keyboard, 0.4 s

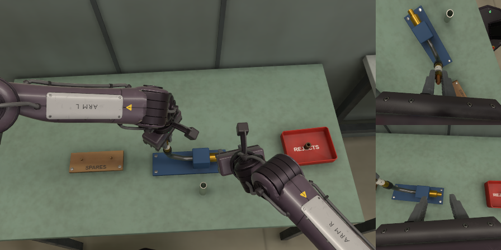R 100 837 317, -12 82 55, 98 -1 22, 46. L -81 851 353, 0 100 0, -55 0 -84, 13. Base. Camera 1052, -2 90 43, 100 2 0

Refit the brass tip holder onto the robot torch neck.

L> e20 z15
